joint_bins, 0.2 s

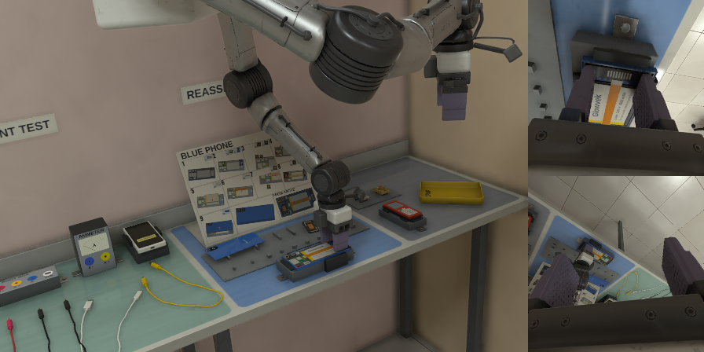R joints 56 12 -71 86 56 -97 66, 508 3 442, 0 0 -100, 0 -100 0, 94. L joints -3 17 -39 69 14 -56 73, 258 197 50, 0 0 -100, 65 -76 0, 44. Torso joints 737. Camera 398 -1025 721, -23 90 -36, 97 20 -10

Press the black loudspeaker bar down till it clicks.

128 128 128 128 128 128 128 255 129 127 128 124 128 131 127 120 128
